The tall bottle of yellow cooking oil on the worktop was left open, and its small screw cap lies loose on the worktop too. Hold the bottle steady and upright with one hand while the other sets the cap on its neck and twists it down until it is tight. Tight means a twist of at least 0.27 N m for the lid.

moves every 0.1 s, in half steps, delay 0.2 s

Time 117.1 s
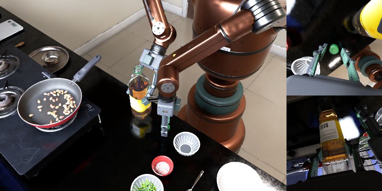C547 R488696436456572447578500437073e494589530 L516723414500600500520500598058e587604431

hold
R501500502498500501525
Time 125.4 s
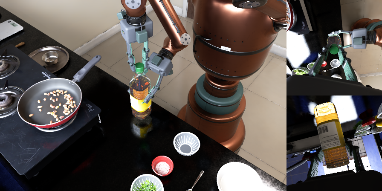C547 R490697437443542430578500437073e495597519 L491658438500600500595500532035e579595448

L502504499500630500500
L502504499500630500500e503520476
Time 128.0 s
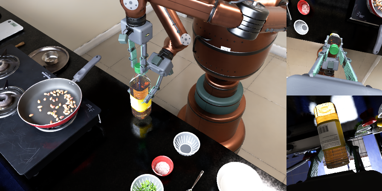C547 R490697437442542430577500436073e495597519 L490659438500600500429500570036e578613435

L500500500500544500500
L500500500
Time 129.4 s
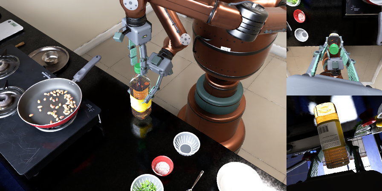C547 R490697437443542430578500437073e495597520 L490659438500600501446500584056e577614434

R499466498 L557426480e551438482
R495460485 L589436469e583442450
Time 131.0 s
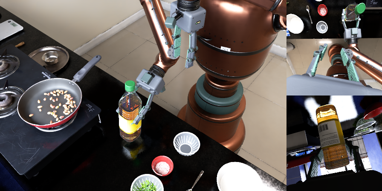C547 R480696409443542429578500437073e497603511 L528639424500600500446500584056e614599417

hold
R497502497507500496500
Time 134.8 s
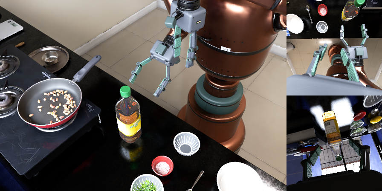C547 R495677427446552434578500437109e503582527 L529639424500600500446500584056e614598417

done
